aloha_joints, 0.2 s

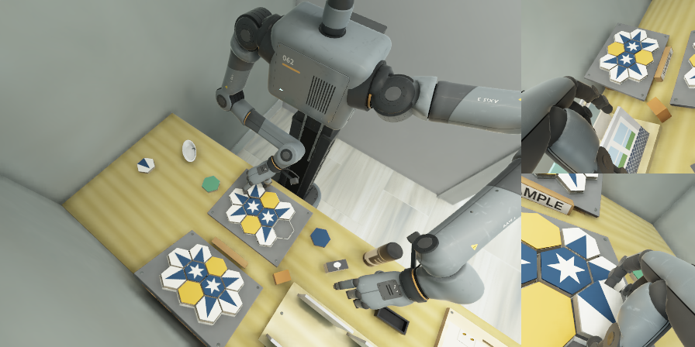R joints 11 22 -83 110 -26 -112 116, 323 -26 943, 10 -7 -99, 79 -60 12, 40, tips 17 9 119, 27 86 120, 6 45 64, -14 43 57. L joints 50 117 -67 120 135 -34 -44, 465 400 1168, 3 -5 -100, -77 64 -5, 53, tips 17 0 124, 28 -94 125, 6 -44 75, -13 -40 67. Torso joints 849. Base. Camera 649 210 1845, -39 -26 -89, -60 80 3
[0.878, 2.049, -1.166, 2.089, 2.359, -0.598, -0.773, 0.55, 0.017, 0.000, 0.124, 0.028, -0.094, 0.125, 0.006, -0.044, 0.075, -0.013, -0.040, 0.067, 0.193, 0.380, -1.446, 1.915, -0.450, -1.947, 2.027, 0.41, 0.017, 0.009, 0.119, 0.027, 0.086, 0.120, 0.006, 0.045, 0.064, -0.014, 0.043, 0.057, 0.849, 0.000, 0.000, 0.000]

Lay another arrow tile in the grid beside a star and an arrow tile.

[0.878, 2.048, -1.166, 2.088, 2.358, -0.598, -0.773, 0.54, 0.017, 0.000, 0.124, 0.027, -0.094, 0.124, 0.006, -0.044, 0.074, -0.013, -0.040, 0.066, 0.182, 0.377, -1.440, 1.906, -0.459, -1.934, 2.023, 0.26, 0.018, 0.016, 0.118, 0.026, 0.076, 0.119, 0.006, 0.044, 0.065, -0.013, 0.043, 0.057, 0.849, 0.000, 0.000, 0.000]
